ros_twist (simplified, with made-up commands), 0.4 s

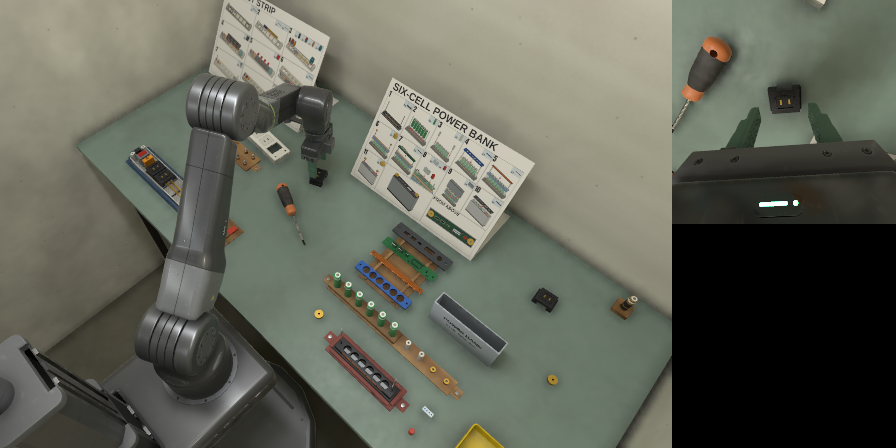R 634 212 887, -1 0 -100, 92 39 -1, 60. Base. Camera 31 -435 1944, 39 38 -84, 70 -72 1

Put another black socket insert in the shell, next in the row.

twist: {linear: {x: 0.005, y: -0.004, z: -0.023}, angular: {x: 0.00, y: 0.00, z: 0.00}}
gripper: {position: 0.060}
cmd_vel: {linear: {x: 0.000, y: 0.000}, angular: {z: 0.000}}
